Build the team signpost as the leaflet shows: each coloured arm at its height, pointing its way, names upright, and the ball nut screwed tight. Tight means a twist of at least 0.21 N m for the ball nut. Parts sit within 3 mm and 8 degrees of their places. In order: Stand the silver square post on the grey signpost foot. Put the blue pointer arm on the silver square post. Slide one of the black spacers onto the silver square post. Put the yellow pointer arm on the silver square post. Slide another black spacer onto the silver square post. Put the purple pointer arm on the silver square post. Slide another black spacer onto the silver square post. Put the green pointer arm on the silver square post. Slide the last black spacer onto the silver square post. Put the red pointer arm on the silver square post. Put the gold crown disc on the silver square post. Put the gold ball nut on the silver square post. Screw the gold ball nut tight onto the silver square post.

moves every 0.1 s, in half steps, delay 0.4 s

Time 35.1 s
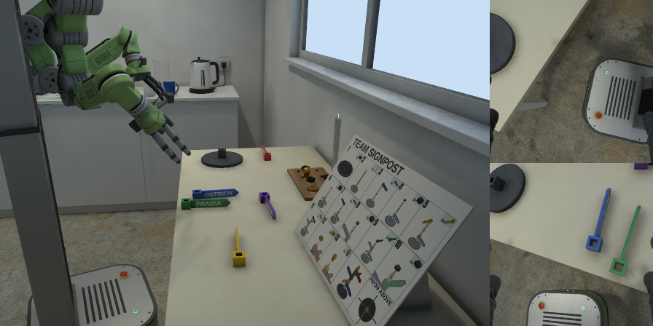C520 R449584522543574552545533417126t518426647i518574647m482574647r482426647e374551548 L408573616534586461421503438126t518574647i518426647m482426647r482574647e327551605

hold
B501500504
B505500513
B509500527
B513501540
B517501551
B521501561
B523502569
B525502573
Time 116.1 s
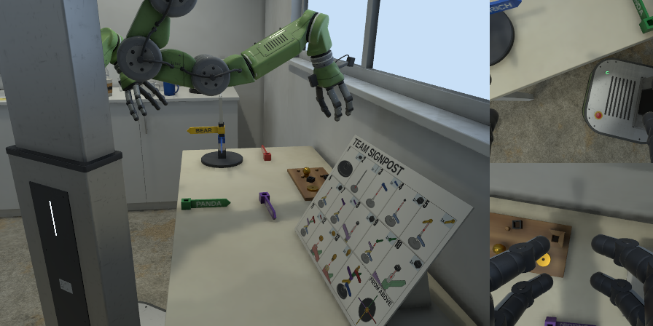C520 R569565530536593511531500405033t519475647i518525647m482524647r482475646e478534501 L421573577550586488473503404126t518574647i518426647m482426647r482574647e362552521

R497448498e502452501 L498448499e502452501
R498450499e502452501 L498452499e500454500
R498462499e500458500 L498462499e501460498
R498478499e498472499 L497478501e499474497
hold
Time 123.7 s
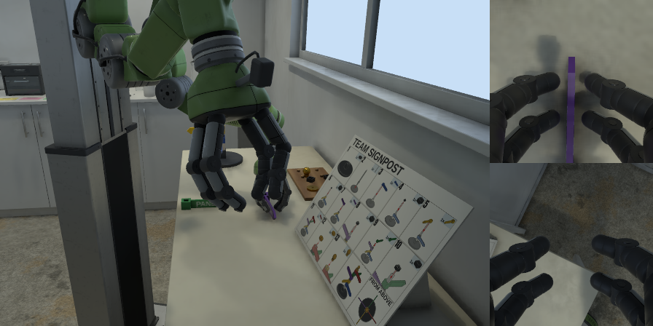C520 R503550355521593469417500444033t519475647i518525647m482524647r482475646e449519434 L521630506505596471402500481020t518518646i518482647m482482647r482518647e447553552

hold
Lt500498500i500503500m500503500r500497500
Lt500496500i500505500m500505500r500495500
Lt500496500i500505500m500505500r500495500
Lt500496500i500505500m500505500r500495500
Lt500496500i500505500m500505500r500495500
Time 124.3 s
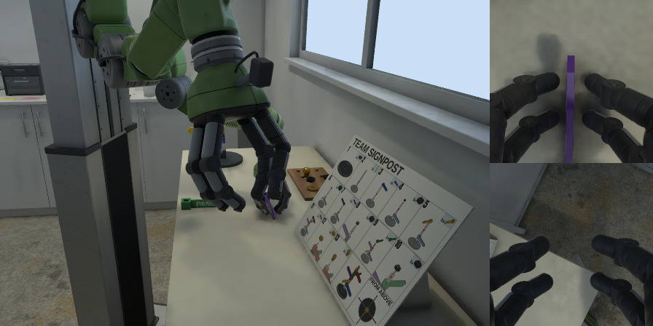C520 R502550355521593469417500444033t519475647i518525647m482524647r482475646e449519434 L521631506506596471402500481020t518518646i518482647m482482647r482518647e448553552

Lt500496500i500506500m500505500r500495500
Lt500496500i500506500m500505500r500495500
Lt500496500i500501500m500502500r500499500
Lt500490496i500516492m500515493r500485493
Lt500480489i500531481m500530482r500470482
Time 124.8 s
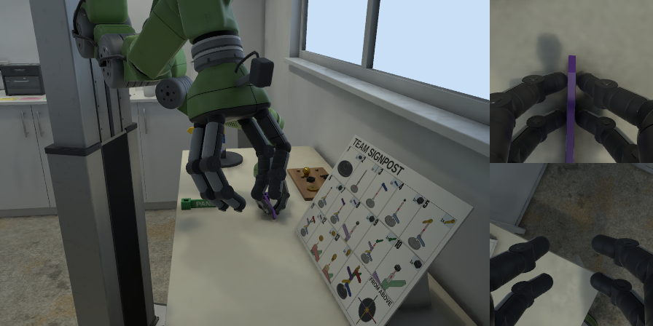C520 R502550355521593469417500444033t519475647i518525647m482524647r482475646e449519434 L521631507506596471402500481006t518511646i518490647m482489647r482511647e448553552

L499498502t500473482i500540470m500539471r500461471
L499484502t500479487i500533478m500532479r500468479
L500468500498496499500t500482490i500529482m500528483r500472484
L503458502499482502500
L512458507501464503500
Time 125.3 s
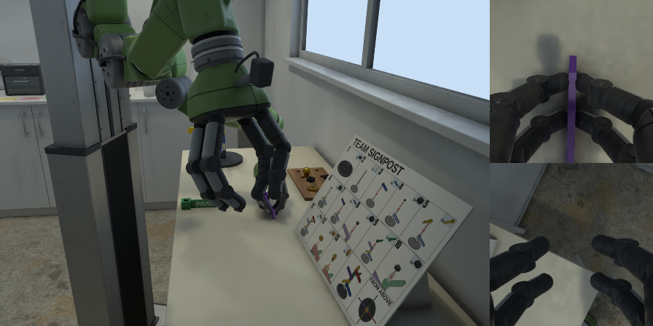C520 R502550355521593469417500444033t519475647i518525647m482524647r482475646e449519434 L521632507506596471402500481000t518508646i518492646m482492646r482508646e448554552

L533470522502448504500t500480489i500531481m500530482r500470482
L556482538502436504500t500478487i500534477m500533478r500467479
L576484559502432504500t500475485i500537473m500536475r500464475e531506483
L585478576502434504500t500474483i500539471m500537473r500462473e541506482
L581470590502440504500e543502486
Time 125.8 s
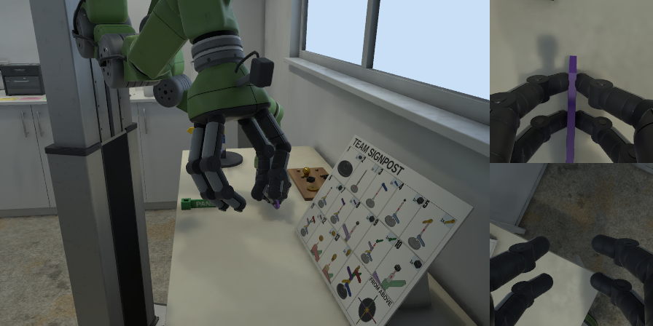C520 R502550355521593469417500444033t519475647i518525647m482524647r482475646e449519434 L523623508510596472407499463000t518508646i518493646m482492646r482508646e446552552

L572464599502446501500e543498491
L559460605502450501500e539496497
L547454609503452502500e537494501
L536450612503454502500e535494504
L526446613504456500500e531494507
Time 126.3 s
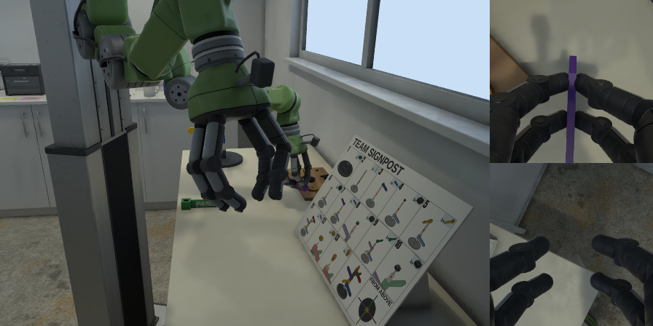C520 R503550355521593469417500444033t519475647i518525647m482524647r482475646e449520434 L544617526519597482443496418000t518508645i518493646m482493646r482508646e454553548

L516442614503458499500
L504440614502460501500
L492438612503462502500
L483438611503462502500
L472438609502462501500
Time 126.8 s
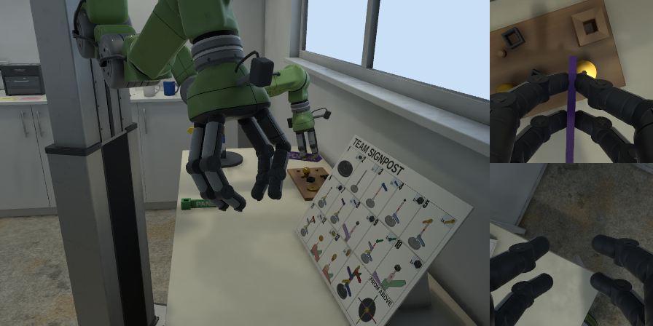C520 R502550355521593469417500444033t519475647i518525647m482524647r482475646e449519434 L555604556524597493483497402000t518508645i518493646m482493646r482508646e464552549

L463438606503462499500
L453438602504462500500
L445438600503464502500
L437438595502464501500
L430442591502464501500e499486521
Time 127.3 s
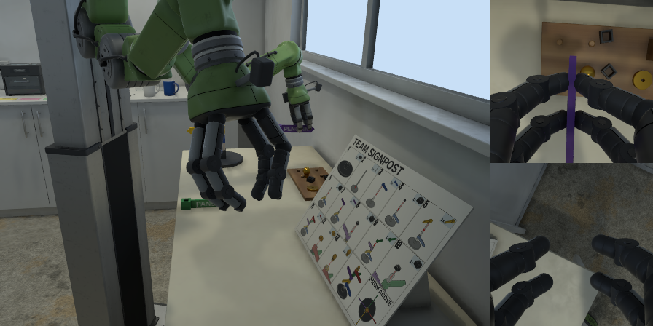C520 R503550355521593469417500444033t519475647i518525647m482524647r482475646e449519434 L551588586524597502519497402000t518508645i518493646m482493646r482508646e469548553

L423444587503464502500e499488521
L418444584503464502500
L412448578502462501500
L406452572502462501500
L399454568503462502500
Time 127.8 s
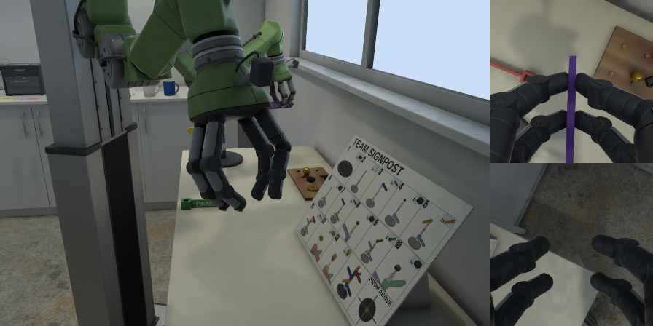C520 R502550355521593469417500444033t519475647i518525647m482524647r482475646e449519434 L536572611522597511551498414000t518508645i518493646m482493646r482508646e469544558

L393458562504460500500
L389464557504456500500
L385472553504452500500
L385482545504446500500
L389492538504442500500
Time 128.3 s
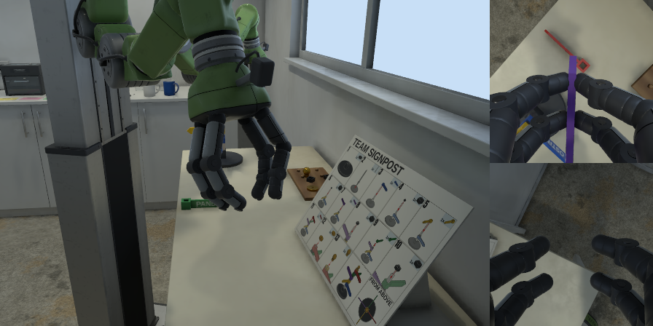C520 R503550355521593469417500444033t519475647i518525647m482524647r482475646e449519434 L511559632517596520578499437000t518508645i518493646m482493646r482508646e466538562

L412506527504442500500
L442516515504450500500
L471518506504464500500
L487514502504478500500
L496508500503490502500t500477486i500536475m500535476r500466477
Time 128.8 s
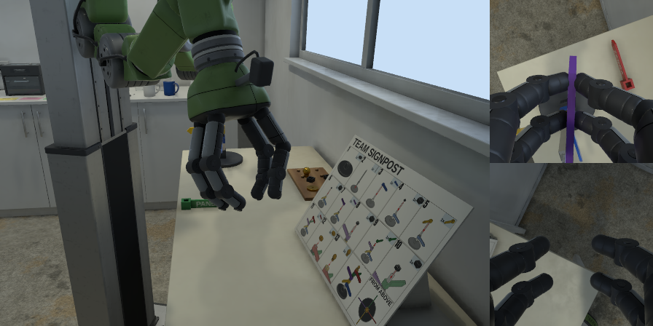C520 R502550355521593469417500444033t519475647i518525647m482524647r482475646e449519434 L482554645506595529598499481000t518508645i518493646m482492646r482508646e461535563

L498504499501496503500t500483491i500529482m500528483r500473484
hold
hold
L499508502497498501500t500482490
L501516503496496502500
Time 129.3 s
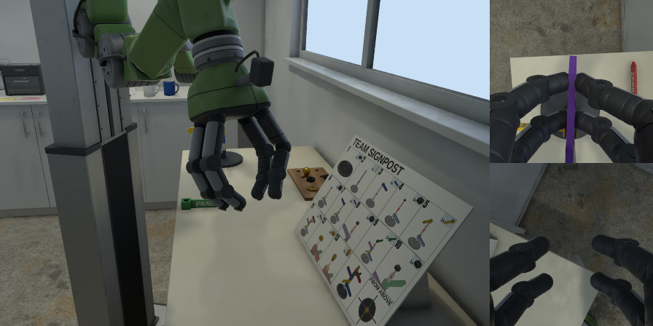C520 R503550355521593469417500444033t519475647i518525647m482524647r482475646e449519434 L476558646499594533600500505000t518508645i518493646m482492646r482508646e460537561

L501522503
L499522502
L497522501
L497520501
L498518499
